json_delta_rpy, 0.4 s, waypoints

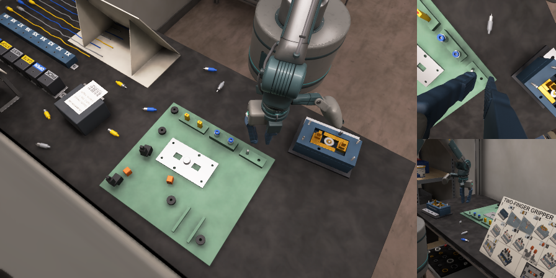R 534 114 108, 0 1 -100, -53 85 1, 21. Base. Camera 948 195 810, -41 -27 -87, -53 85 -1

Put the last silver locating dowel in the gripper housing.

{"arm": {"position": {"x": 22.9, "y": -27.4, "z": -46.6}, "rotation": {"roll": -0.8, "pitch": -0.9, "yaw": -3.5}}}
